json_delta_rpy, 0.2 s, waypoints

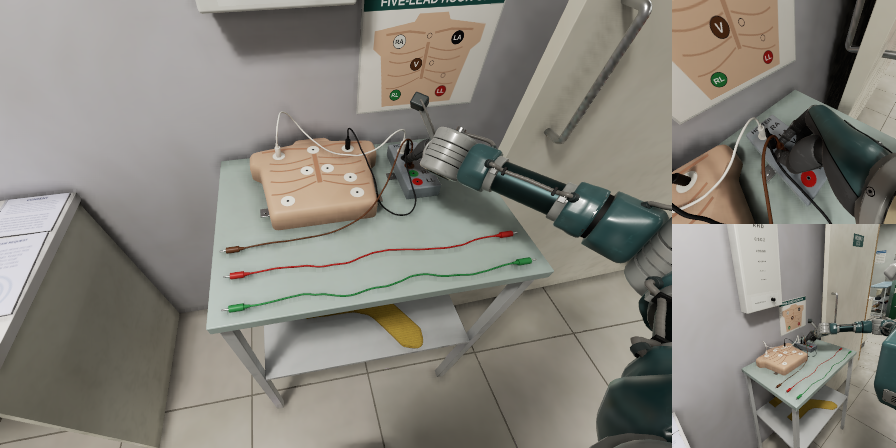R 683 -294 64, 57 33 -75, 47 -88 -2, 0, tips 14 36 124, 16 57 126, 7 45 63, -10 42 56, -22 42 51. Base. Head -10 50. Camera 129 -18 529, 63 -11 -77, -17 -99 0

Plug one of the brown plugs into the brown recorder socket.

{"arm": {"position": {"x": -1.4, "y": -0.3, "z": -5.6}, "rotation": {"roll": 0.0, "pitch": 0.0, "yaw": 1.0}, "thumb": {"thumb_x": 5.5, "thumb_y": 33.8, "thumb_z": -16.5}, "index": {"index_x": 7.5, "index_y": -33.9, "index_z": -18.6}, "middle": {"middle_x": 0.0, "middle_y": 0.0, "middle_z": -0.2}, "ring": {"ring_x": -0.9, "ring_y": 0.7, "ring_z": -0.7}, "little": {"little_x": 0.3, "little_y": 0.0, "little_z": -0.1}}}
